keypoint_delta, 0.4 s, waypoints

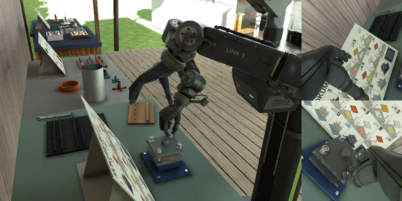R 70 519 835, 0 100 0, -88 0 -48, 3, tips 13 28 105, 13 50 105, 6 38 63, -8 35 56, -18 34 51. L 4 307 663, 0 100 0, 98 0 -20, 81, tips 13 10 103, 18 -89 104, 3 -90 105, -11 -90 102, -24 -88 86. Base. Camera 619, 0 42 91, 100 0 0

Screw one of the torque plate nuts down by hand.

R501499500505501502493501496t495497500i505504500m500500500r500500499l501500499 L500500499500500501500500501 B500500500
